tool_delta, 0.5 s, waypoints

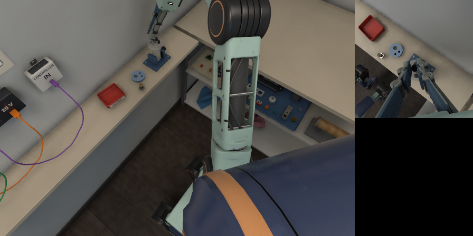R -94 598 674, -41 91 -9, -21 0 98, 13. Base. Camera 756, 0 89 46, 100 0 0

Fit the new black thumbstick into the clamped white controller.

R497500512500500500487 B500500500
